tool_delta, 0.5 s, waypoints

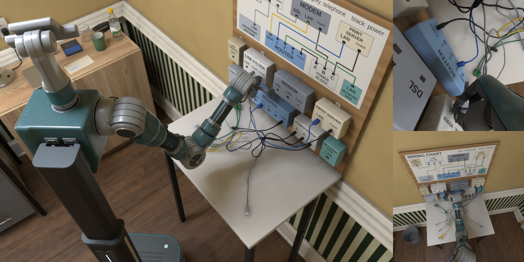R 180 988 1097, 43 14 89, -15 99 -8, 0, tips 10 43 122, 16 60 127, 7 45 63, -10 43 57, -22 42 51. Base. Camera 1248, -6 76 65, 100 8 0

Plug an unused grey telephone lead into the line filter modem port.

R503495506501500499500t510528486i506463480m500500499r500501499l500500500
